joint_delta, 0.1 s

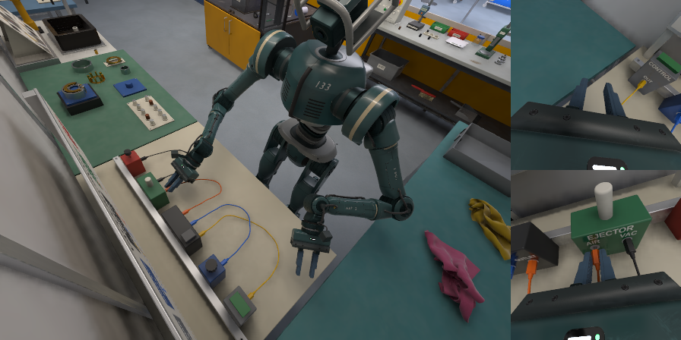R joints 25 29 -45 93 -4 -53 -125, 586 -184 58, 81 -1 -58, -1 -100 0, 15. L joints -1 47 -21 125 -10 -87 -106, 438 385 134, 62 52 -58, 64 -77 -1, 31. Torso joints 481. Base. Camera 727 365 855, -47 -40 -79, -74 66 10

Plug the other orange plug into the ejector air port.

R504498499494502504498485 L501500500499500500500500 B500500500
